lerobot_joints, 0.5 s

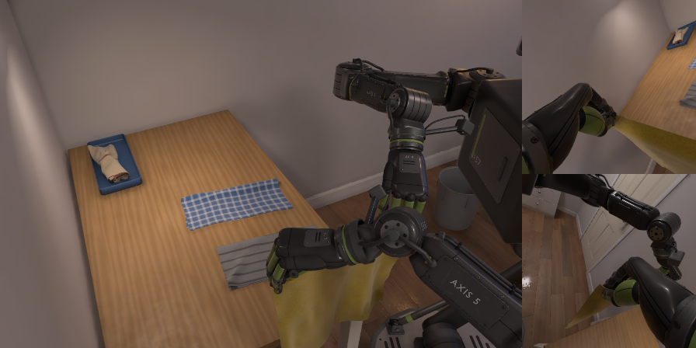R joints 94 9 -73 112 79 -62 27, 318 166 1099, 4 17 -98, 18 97 17, 0, tips 14 39 125, 19 52 126, 4 51 126, -13 47 121, -28 50 110. L joints 80 67 -64 113 59 -58 39, 557 273 1098, 37 -7 -93, -91 19 -38, 0, tips 15 -40 123, 20 -48 125, 5 -43 124, -12 -47 122, -28 -49 109. Torso joints 413. Base. Camera 572 751 1672, 2 -80 -60, -100 0 -4
{"right_j1.pos": 93.7, "right_j2.pos": 9.4, "right_j3.pos": -73.3, "right_j4.pos": 111.9, "right_j5.pos": 79.2, "right_j6.pos": -61.9, "right_j7.pos": 27.4, "right_grip.pos": 0, "right_thumb_x.pos": 14.2, "right_thumb_y.pos": 38.7, "right_thumb_z.pos": 125.3, "right_index_x.pos": 19.3, "right_index_y.pos": 52.3, "right_index_z.pos": 126.1, "right_middle_x.pos": 3.9, "right_middle_y.pos": 51.3, "right_middle_z.pos": 125.6, "right_ring_x.pos": -12.8, "right_ring_y.pos": 47.0, "right_ring_z.pos": 121.5, "right_little_x.pos": -28.1, "right_little_y.pos": 49.7, "right_little_z.pos": 110.0, "left_j1.pos": 79.8, "left_j2.pos": 67.0, "left_j3.pos": -63.7, "left_j4.pos": 112.8, "left_j5.pos": 58.5, "left_j6.pos": -57.9, "left_j7.pos": 38.6, "left_grip.pos": 0, "left_thumb_x.pos": 15.0, "left_thumb_y.pos": -39.7, "left_thumb_z.pos": 122.7, "left_index_x.pos": 20.0, "left_index_y.pos": -48.2, "left_index_z.pos": 124.9, "left_middle_x.pos": 4.7, "left_middle_y.pos": -43.2, "left_middle_z.pos": 123.7, "left_ring_x.pos": -12.4, "left_ring_y.pos": -46.9, "left_ring_z.pos": 121.7, "left_little_x.pos": -27.9, "left_little_y.pos": -49.3, "left_little_z.pos": 109.0, "t1.pos": 412.6, "forward.pos": 0.0, "left.pos": 0.0, "turn_left.pos": 0.0}

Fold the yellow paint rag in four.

{"right_j1.pos": 93.7, "right_j2.pos": 9.4, "right_j3.pos": -73.3, "right_j4.pos": 112.0, "right_j5.pos": 79.1, "right_j6.pos": -61.9, "right_j7.pos": 27.6, "right_grip.pos": 0, "right_thumb_x.pos": 17.0, "right_thumb_y.pos": 60.4, "right_thumb_z.pos": 117.0, "right_index_x.pos": 19.5, "right_index_y.pos": 39.2, "right_index_z.pos": 121.3, "right_middle_x.pos": 4.7, "right_middle_y.pos": 45.6, "right_middle_z.pos": 123.0, "right_ring_x.pos": -12.7, "right_ring_y.pos": 46.5, "right_ring_z.pos": 121.3, "right_little_x.pos": -27.8, "right_little_y.pos": 49.6, "right_little_z.pos": 109.6, "left_j1.pos": 79.8, "left_j2.pos": 67.0, "left_j3.pos": -63.7, "left_j4.pos": 112.7, "left_j5.pos": 58.5, "left_j6.pos": -57.9, "left_j7.pos": 38.5, "left_grip.pos": 0, "left_thumb_x.pos": 16.5, "left_thumb_y.pos": -50.3, "left_thumb_z.pos": 118.3, "left_index_x.pos": 19.5, "left_index_y.pos": -39.2, "left_index_z.pos": 121.6, "left_middle_x.pos": 4.8, "left_middle_y.pos": -42.1, "left_middle_z.pos": 122.7, "left_ring_x.pos": -12.4, "left_ring_y.pos": -46.9, "left_ring_z.pos": 121.7, "left_little_x.pos": -27.9, "left_little_y.pos": -49.3, "left_little_z.pos": 109.0, "t1.pos": 412.6, "forward.pos": 0.0, "left.pos": 0.0, "turn_left.pos": 0.0}
